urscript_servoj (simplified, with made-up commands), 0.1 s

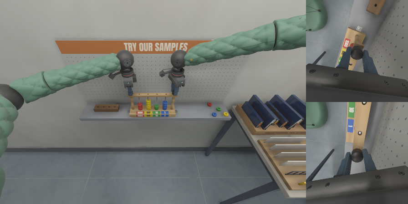R joints 111 36 -123 109 -81 65 -44, 735 -136 182, 0 0 -100, 94 34 0, 29. L joints 75 41 -77 109 79 -96 -16, 737 132 182, 0 0 -100, 99 14 0, 29. Torso joints 758. Base. Head 0 44. Camera 147 0 670, 72 -1 -70, -1 -100 0
right: servoj([1.9306, 0.6360, -2.1511, 1.9053, -1.4065, 1.1380, -0.7673])
right: rq_move(188)
left: servoj([1.3015, 0.7182, -1.3458, 1.9006, 1.3829, -1.6705, -0.2807])
left: rq_move(188)
set_torso([0.758])
set_base([0.000, 0.000, 0.0000])
set_head([-0.0086, 0.7640])

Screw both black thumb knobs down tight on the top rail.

right: servoj([1.9552, 0.6251, -2.1845, 1.9056, -1.3894, 1.1139, -0.2766])
right: rq_move(197)
left: servoj([1.3219, 0.7213, -1.3736, 1.8996, 1.3911, -1.6586, -0.7756])
left: rq_move(197)
set_base([0.000, 0.000, 0.0002])
set_head([-0.0067, 0.7633])
